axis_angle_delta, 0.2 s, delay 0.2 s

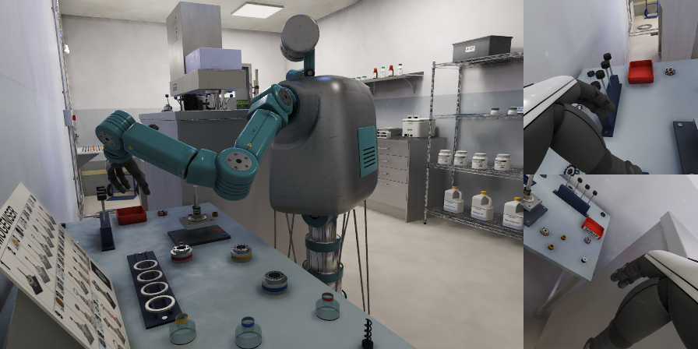R 332 -228 348, 0 0 -100, 70 71 0, 96, tips 15 -12 123, 21 106 124, 4 106 125. L 321 524 200, 0 -47 -89, -100 0 0, 77, tips 15 -1 124, 24 -92 125, 6 -93 125. Base. Camera -483 1093 393, 55 -82 -18, -83 -55 -3

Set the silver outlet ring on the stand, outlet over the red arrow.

right position: 0.0 0.0 0.0; thumb: 0.0 0.0 0.0; index: 0.0 0.0 0.0; middle: 0.0 0.0 0.0
left position: 8.8 7.0 -3.0; rotation: 0.05 0.01 1.00 19.8; gripper: 7.7; thumb: 0.0 0.0 0.0; index: 0.0 0.0 0.0; middle: 0.0 0.0 0.0
base: 0.0 0.0 0.0
